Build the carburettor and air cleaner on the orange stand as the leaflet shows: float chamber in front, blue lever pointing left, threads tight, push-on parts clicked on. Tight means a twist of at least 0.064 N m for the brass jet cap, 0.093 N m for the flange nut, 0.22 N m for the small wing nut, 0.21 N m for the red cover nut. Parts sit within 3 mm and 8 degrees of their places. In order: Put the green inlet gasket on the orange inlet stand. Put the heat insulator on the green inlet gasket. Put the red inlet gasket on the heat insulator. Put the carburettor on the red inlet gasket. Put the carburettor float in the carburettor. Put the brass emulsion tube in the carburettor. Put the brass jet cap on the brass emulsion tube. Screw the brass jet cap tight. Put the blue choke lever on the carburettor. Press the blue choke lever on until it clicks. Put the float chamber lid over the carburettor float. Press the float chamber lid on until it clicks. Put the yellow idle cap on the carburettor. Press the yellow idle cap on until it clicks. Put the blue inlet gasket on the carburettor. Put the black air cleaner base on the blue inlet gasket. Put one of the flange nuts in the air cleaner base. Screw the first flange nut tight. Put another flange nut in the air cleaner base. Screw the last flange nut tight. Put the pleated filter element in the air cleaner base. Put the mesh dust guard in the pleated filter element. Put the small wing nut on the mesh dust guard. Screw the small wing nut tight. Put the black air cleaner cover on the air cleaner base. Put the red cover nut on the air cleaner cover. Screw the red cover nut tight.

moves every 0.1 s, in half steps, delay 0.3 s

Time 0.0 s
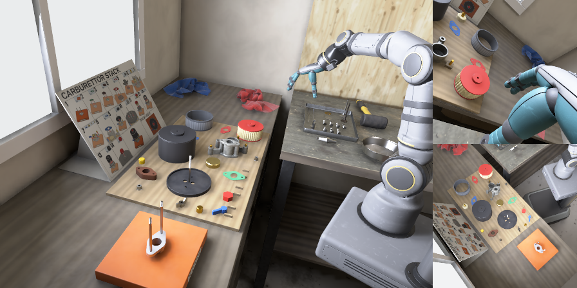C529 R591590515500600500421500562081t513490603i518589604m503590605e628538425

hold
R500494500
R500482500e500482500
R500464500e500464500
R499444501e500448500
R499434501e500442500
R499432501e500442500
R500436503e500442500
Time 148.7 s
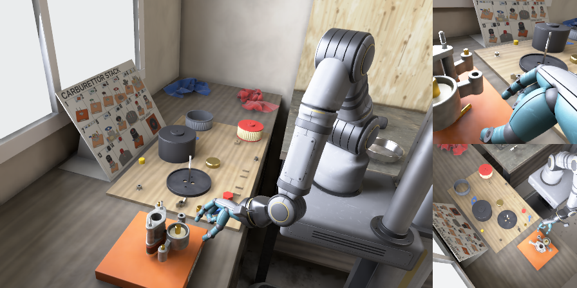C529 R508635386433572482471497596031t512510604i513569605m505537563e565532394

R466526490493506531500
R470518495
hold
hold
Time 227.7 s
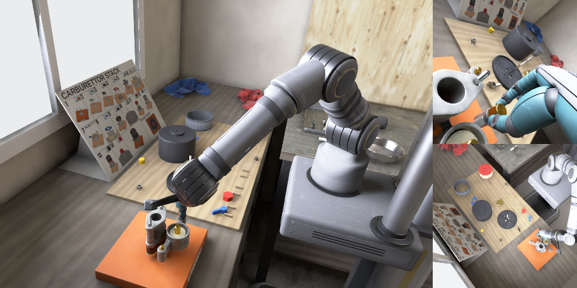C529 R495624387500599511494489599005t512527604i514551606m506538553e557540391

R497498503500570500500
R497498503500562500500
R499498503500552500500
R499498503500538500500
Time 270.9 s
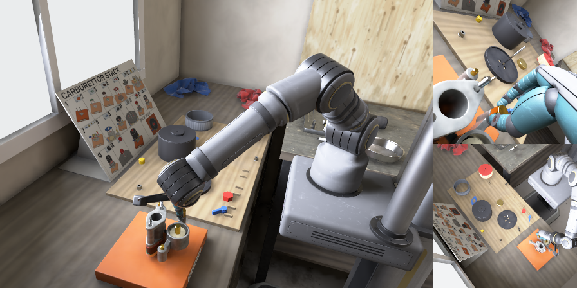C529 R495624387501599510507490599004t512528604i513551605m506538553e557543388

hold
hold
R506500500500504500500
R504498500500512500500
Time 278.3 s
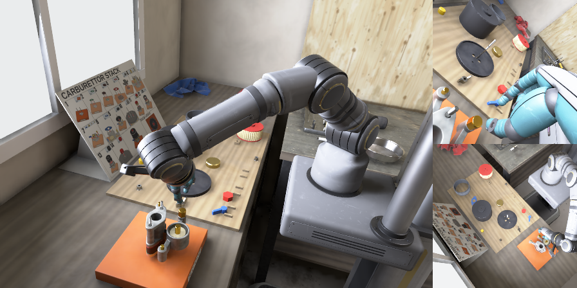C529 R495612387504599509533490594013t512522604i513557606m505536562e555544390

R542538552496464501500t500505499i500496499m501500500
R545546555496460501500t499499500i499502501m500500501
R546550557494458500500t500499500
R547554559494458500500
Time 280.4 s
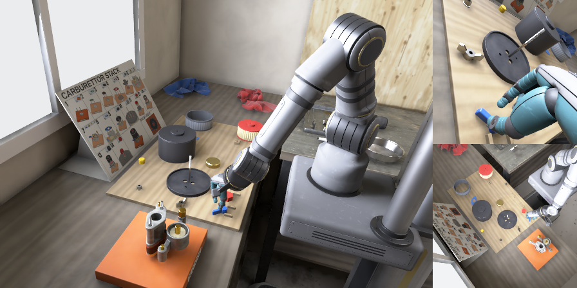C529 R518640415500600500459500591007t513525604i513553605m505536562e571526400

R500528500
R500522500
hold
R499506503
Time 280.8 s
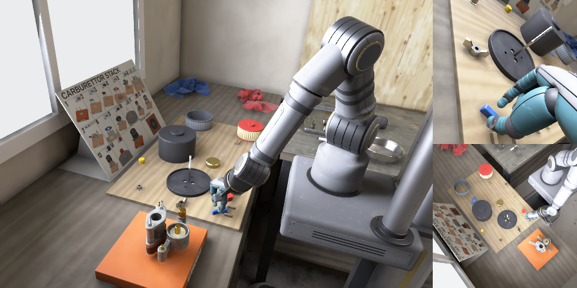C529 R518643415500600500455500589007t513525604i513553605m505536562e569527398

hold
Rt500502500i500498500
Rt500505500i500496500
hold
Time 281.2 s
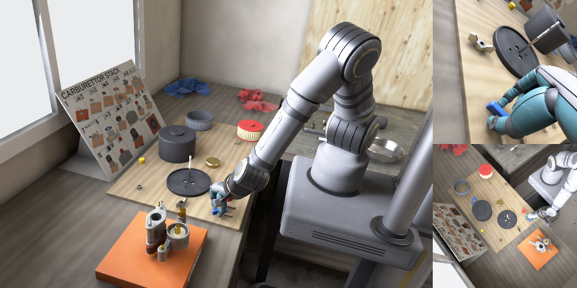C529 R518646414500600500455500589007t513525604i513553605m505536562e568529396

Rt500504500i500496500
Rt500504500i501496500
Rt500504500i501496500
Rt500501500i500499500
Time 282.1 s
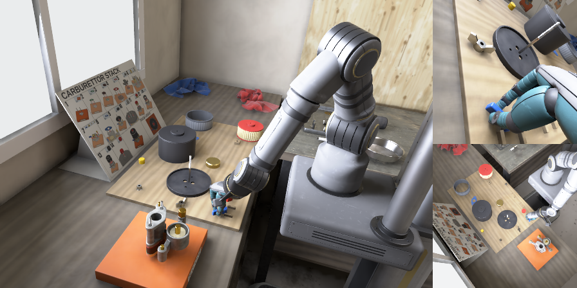C529 R518646415500600500455500589000t513530605i513549606m505536562e568529396

hold
R501500502
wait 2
R495500498
R490500495
R484500493
R482500492
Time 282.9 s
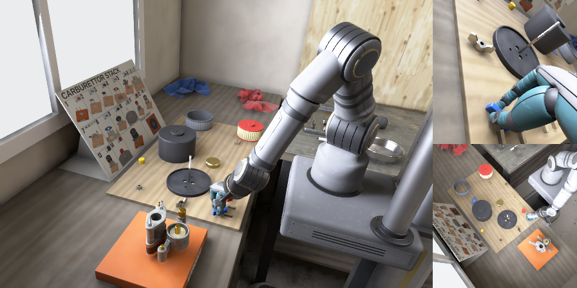C529 R518646415500600500455500589000t513531605i514548606m505536559e568529396

R482500492
R484500491
R486500492
R489500494
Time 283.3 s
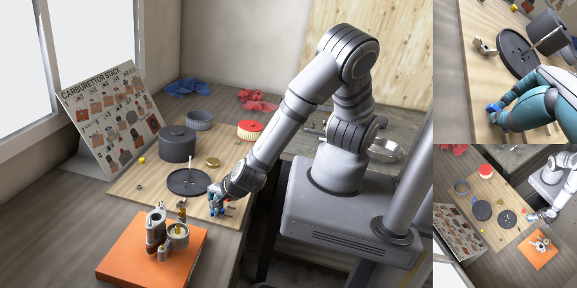C529 R516646413500600500455500589000t512531605i514548606m505536559e567530395

hold
Rt502504499
hold
hold
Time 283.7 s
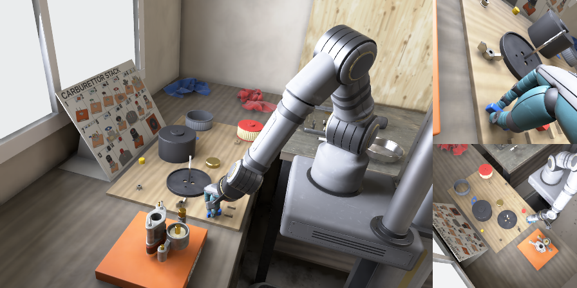C529 R514646412500600500455500589000t512531605i514548606m505536559e566531395

Rt500502499i500498499
Rt499500500i500501500
Rt500499500
Rt500498500i500502500
Rt500498500i500502500
Rt500497500i500503500
Rt500492500i499508500m500500501
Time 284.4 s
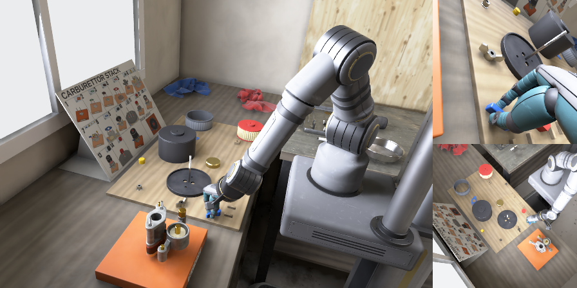C529 R514646412500600500455500589001t513529605i514549606m505536559e566531395

Rt500492500i499508500m500500502
hold
Rm500500502
Rm500500502
hold
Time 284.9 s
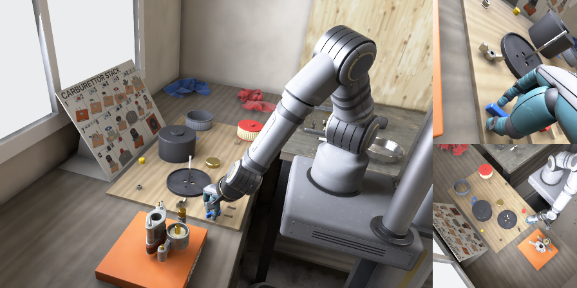C529 R514646412500600500455500589012t512522605i513557606m505536560e566531395

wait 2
R503498503498502501500
R509498507500506500500
R514500509500512500500
R517500511500514500500
R517500511500516500500
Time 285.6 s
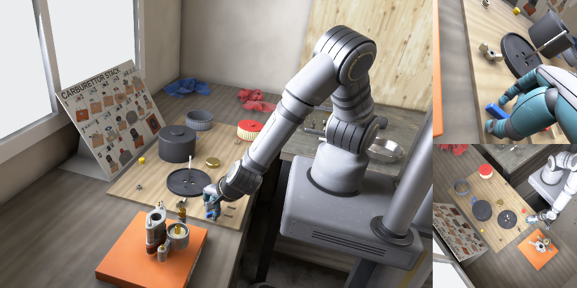C529 R514646412500600500455500589015t512520605i513559606m505536562e566531395

R518500512500516500500
R515500511500514500500
R513500510500510500500
R509500507500508500500
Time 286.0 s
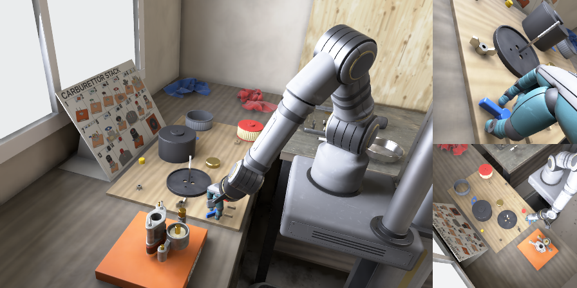C529 R517646413500600500462500592015t512520605i513559606m505536562e566530395

hold
hold
hold
hold
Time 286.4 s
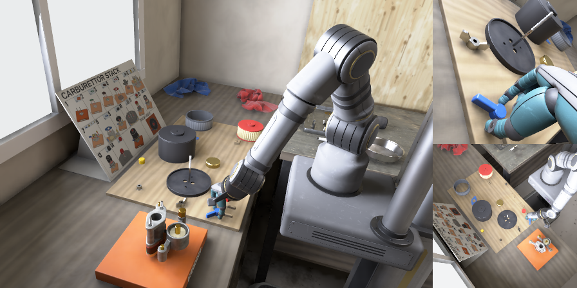C529 R518646414500600500467500594015t512520605i513559606m505536562e566530396

R499498503
R497498503t501505500i500496500
Rt500507500i500494500
Ri500494500
Rt500506500i500493500
Rt500502499i500496499
Rt500504499i500496499m500500499
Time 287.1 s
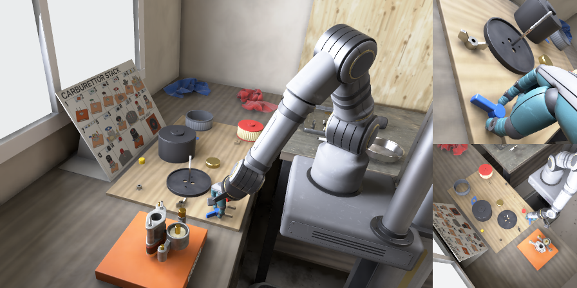C529 R518646414500600500468500595010t513524605i513556606m505536562e566530396

Rm500500498
hold
Rm500500498
hold
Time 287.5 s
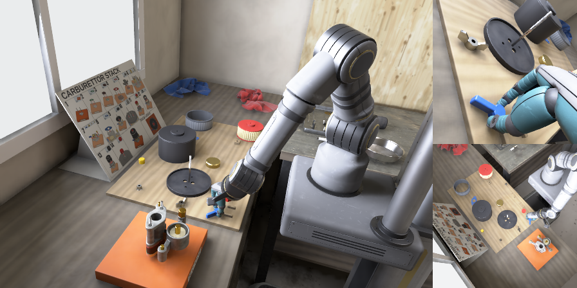C529 R518646414500600500468500595006t512526605i513552606m505536562e566530396

hold
R501482502500498500500
R498460501500494500500
R494432491498486501500
R486412480500476500500
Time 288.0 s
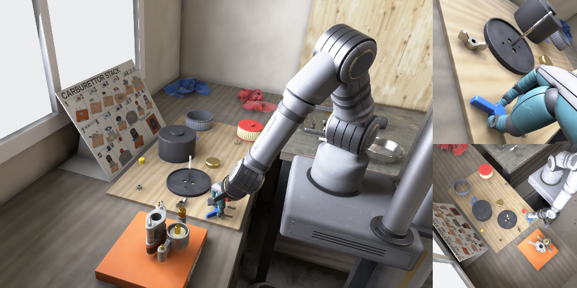C529 R518646414500600500468500595006t512526605i513553606m505537560e566530396

R472400455500468500500
R459398434500462500500
R446406412500460500500
R438418397500458500500
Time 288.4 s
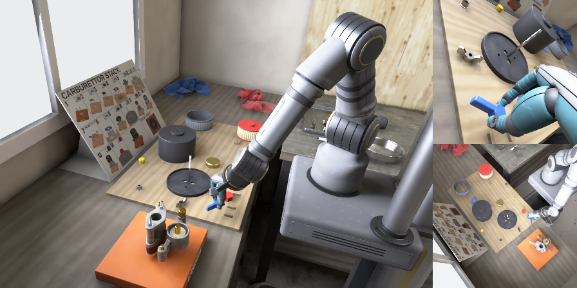C529 R517636413500600500460500592006t512526605i513553606m505537560e571525401

R433430389500458500500
R431438385500456500500
R429442384500456500500
R428448382500456500500
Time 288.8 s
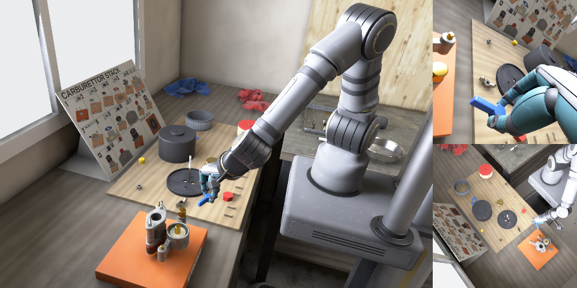C529 R509622399500600500442500581006t512526605i513553606m505537560e577521406

R427458380498458501500
R428472382498458501500
R436502396498462501500
R448530415498464501500
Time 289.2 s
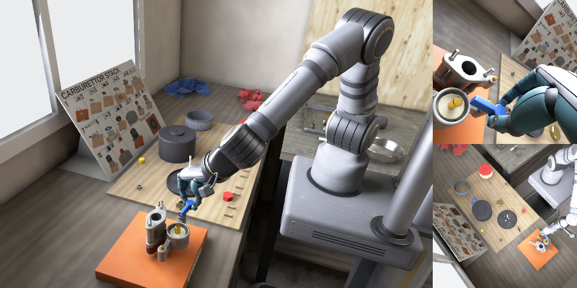C529 R498613381500600501424500566006t512526605i513553606m505537560e575523403

R465550445498472501500
R481552469498478501500
R491538488
hold
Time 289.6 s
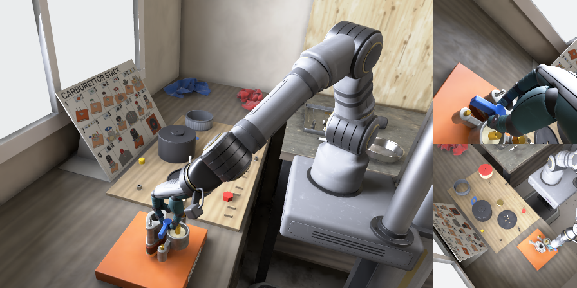C529 R489613365501600501413500549006t512526605i513553606m505537560e569528396

hold
hold
hold
hold
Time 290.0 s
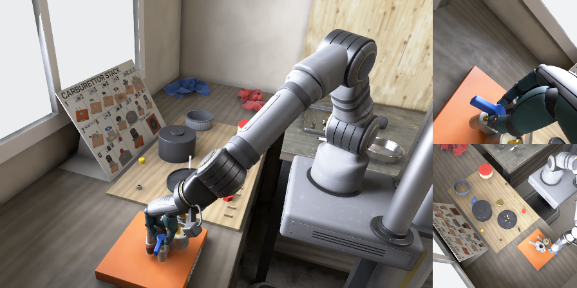C529 R487619362500600500409500542006t512526605i513553606m505537560e566532393

R501500504498506505500
R503502503498512511500
R503504503498518516500
R505504502498520516500
R503502503498516511500
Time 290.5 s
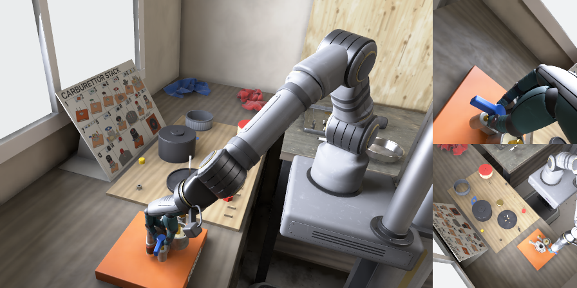C529 R487620362499600500410499543006t512526605i513553606m505537560e566532393

hold
R501500502
hold
hold
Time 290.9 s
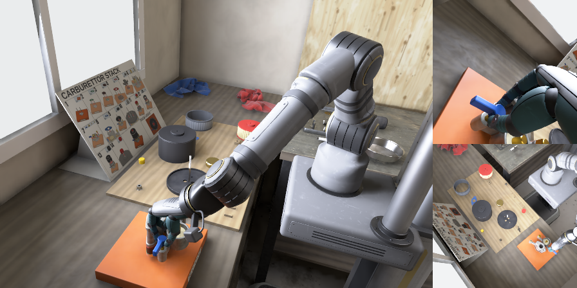C529 R487620362491600499415493552006t512526605i513553606m505537560e568532391

hold
R499500503498500501500
R499502503497500503500
R499504503498498505500
R501508502
R501510502
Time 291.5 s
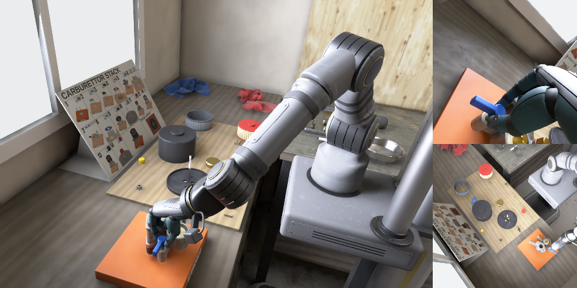C529 R487621362491600499415493553006t512526605i513553606m505537560e568532390

R501512502
R499512503
R499512503
R499512503
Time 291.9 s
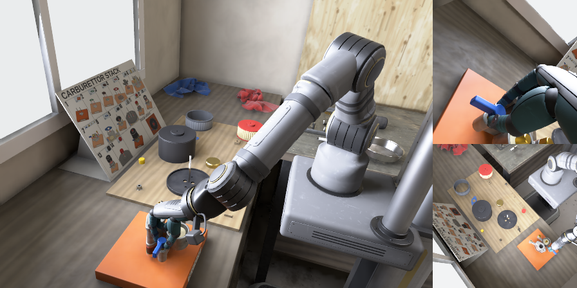C529 R487622362489599498415491552006t512526605i513553606m505537560e568532390

R499496503
hold
hold
hold
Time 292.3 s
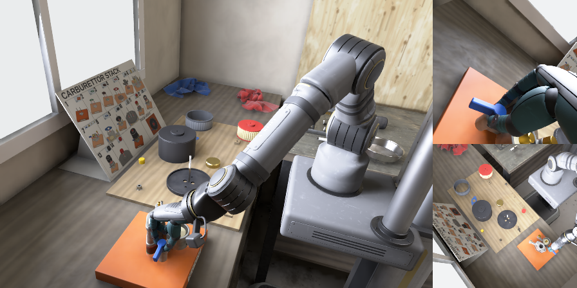C529 R487624362489599498415491552006t512526605i513552606m505537560e568533389

hold
hold
R499494503
R499488503
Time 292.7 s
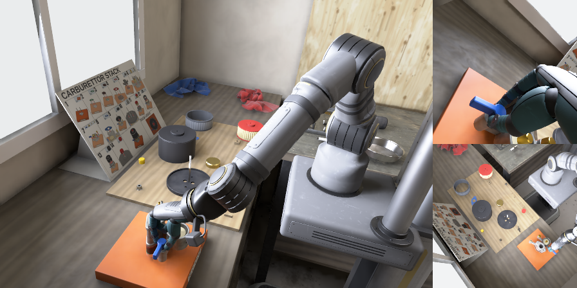C529 R487622362489599498415491552006t512526605i513552606m505537560e568533390

R499484503
R501484502
hold
hold
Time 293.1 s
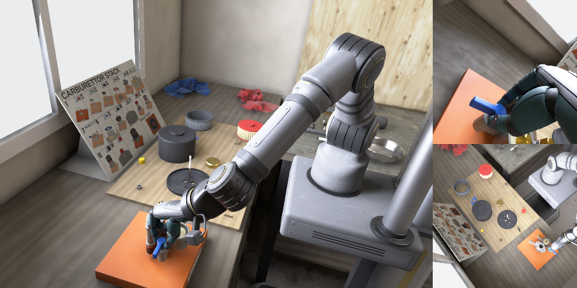C529 R487622362489599498415491552006t512526605i513552606m505537560e568533390

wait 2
R501500502501506502500
R501502502501510504500
R501504502503514507500
R501504502503514507500
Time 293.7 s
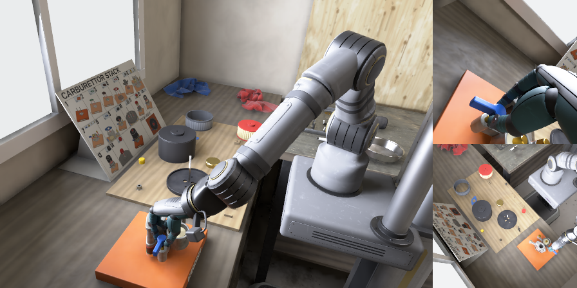C529 R487620362489599498415491552006t512526605i513552606m505537560e569532391

hold
hold
hold
hold
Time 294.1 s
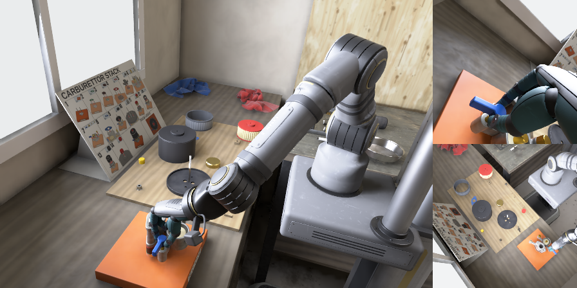C529 R487621362486599500418488557006t512526605i513552606m505537560e569533389

hold
R501502504499500503500
R501504504498500505500
R501508504
R501510502
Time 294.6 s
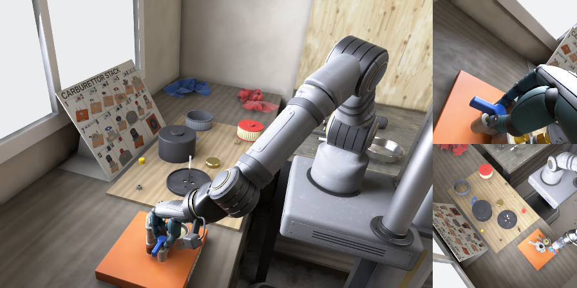C529 R487621362485599501420487558006t512526605i513552606m505537560e569533388

R500512500
R500512500
R501512502
R499512503
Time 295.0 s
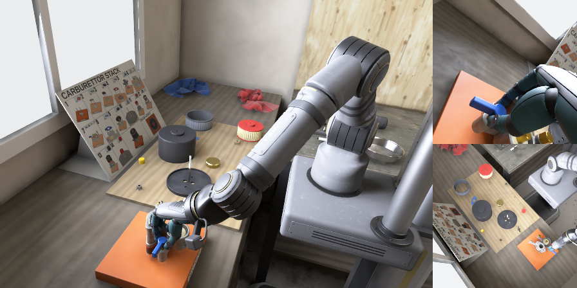C529 R487622362482598500420486559006t512526605i513552606m505537560e569534387

hold
hold
hold
hold
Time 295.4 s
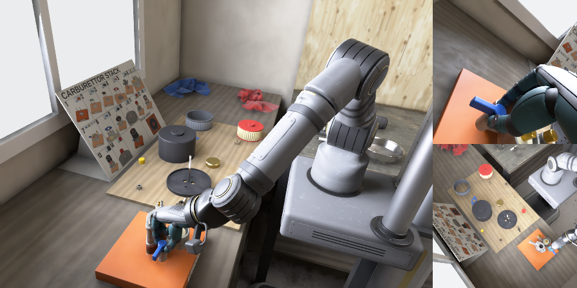C529 R488624362482598500420486559006t512526605i513552606m505537560e569534386

hold
Rt502503499m500500499
R499502503
hold
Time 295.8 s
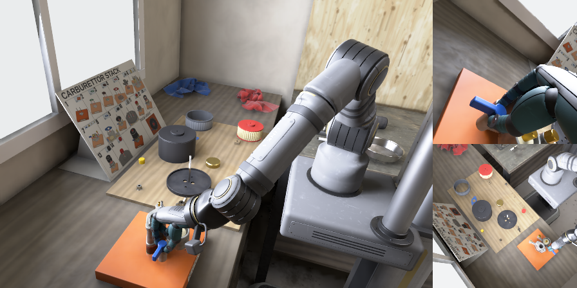C529 R487624362482598500420486559006t512526605i513552606m505537560e569535386

hold
R499500503
hold
hold
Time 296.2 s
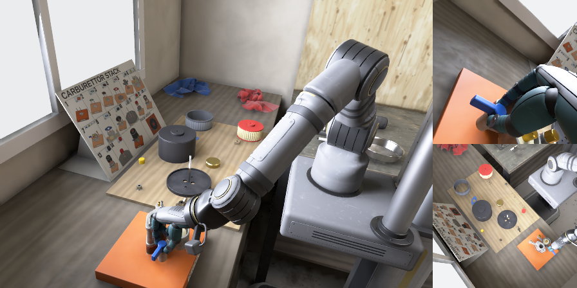C529 R487624362482598500420486559006t513526605i513552606m505537559e569535386

R499500503500494500500
R499500503500490500500t499504499
R499500503500490500500
Rt499503499i500498499
Rt500501500i500499500
R499500503500498500500t501499500i500501500
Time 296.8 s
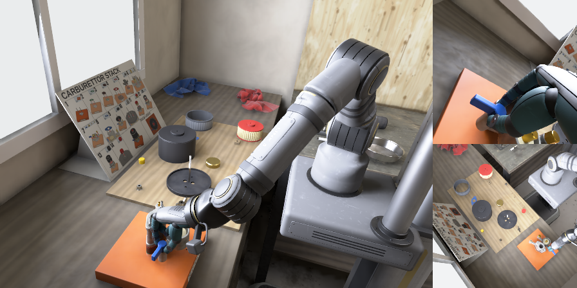C529 R487624362482598499419486556006t513526605i513552606m505537559e569534387

Rt501499500i500502500
Rt501498500i500502500
Rt501497500i500503500
Rt500495500i499506500m500500501
Rt500497500i500505500m500500502
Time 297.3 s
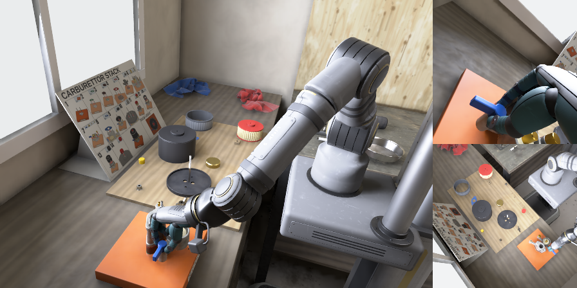C529 R487624362482598499417486554008t513525605i513553606m505537559e569534387

Rt499498500i500503500
Rm500500502
Ri500499500
R501494502
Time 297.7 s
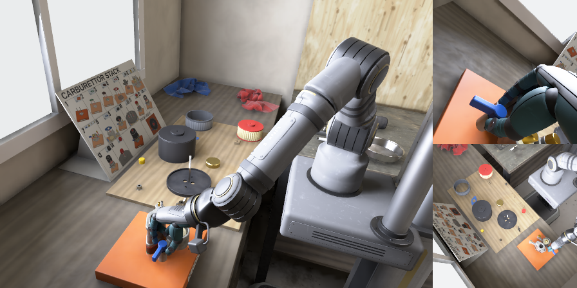C529 R487624362482598499417486554014t513521605i513558606m505537560e569534387

R499486503m500500501
R499476503
R499470503
R501474502
hold
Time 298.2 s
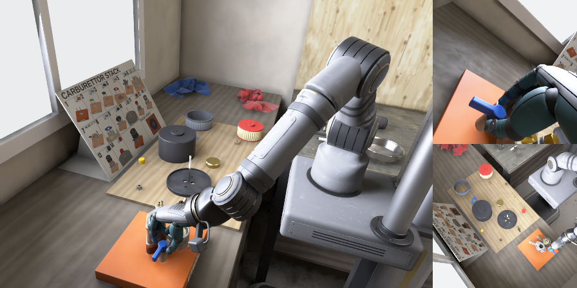C529 R487623362482598499417486554015t513520605i513558606m505536562e569534387

hold
hold
hold
Rt500506500i500493500
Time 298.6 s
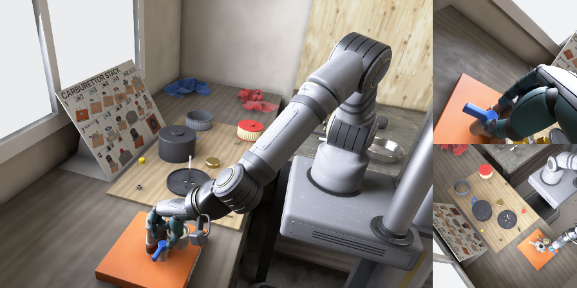C529 R487620362482598499417486554015t513520605i513558606m505536562e570532389

hold
Rt500506500i500493500
Rt500506500i501494500
Rt500505500
Rt500502499i501496499
Rt500506498i501493497m500500499
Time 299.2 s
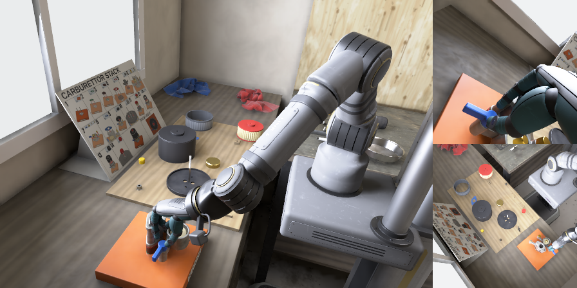C529 R487620362482598499417486554006t513525605i513552606m505537562e570532389

Rt500502500i500499500m500500501
R499500503500500496500
R498500501500500485500i499503501m500500501
R496500501501500476500
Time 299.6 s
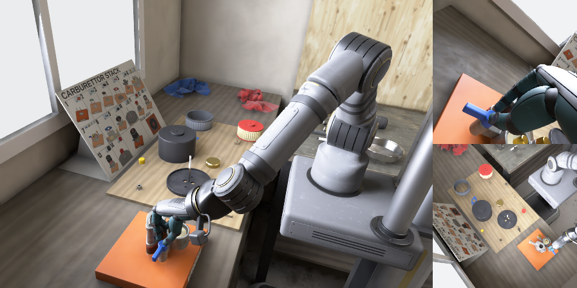C529 R487620362482598499417486554000t513530604i514545605m505537562e570532389

R496500500501498470500
R496502501501498474500
R498502501499498481500
hold
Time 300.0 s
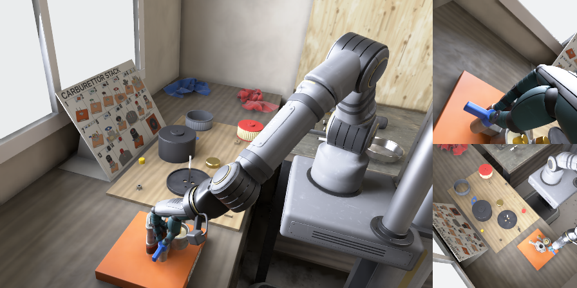C529 R487620362488599500417490554000t513531605i513547606m505537563e569532390

hold
hold
hold
hold
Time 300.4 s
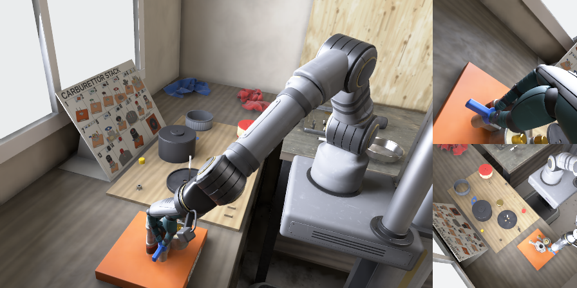C529 R487621362500600500415500553000t513531605i513547606m505537563e565533391

R499504503
R499510503
R501514502
R501518502
R501520502
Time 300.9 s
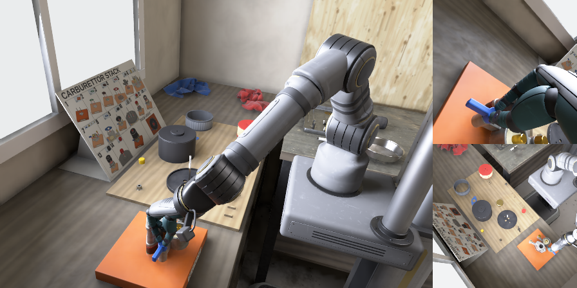C529 R487621362500600500415500553000t513531605i513547606m505537563e565533391

R501522502502500499500t500501500
R501524502
hold
hold
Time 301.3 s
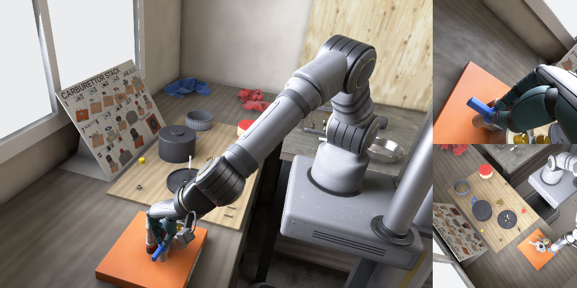C529 R487622362499600499415500553000t513531605i514546605m505537563e565534391

hold
Rt500501499
hold
Ri500502501
